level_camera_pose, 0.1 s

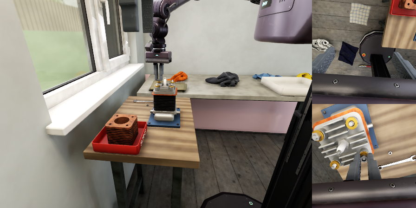R 9 188 748, 0 100 0, -93 0 37, 12. L -24 -16 291, 0 100 0, 14 0 99, 110. Base. Camera 383, -1 40 92, 100 2 0
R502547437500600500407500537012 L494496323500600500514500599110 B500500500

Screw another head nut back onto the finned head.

R502548437500600500435500576000
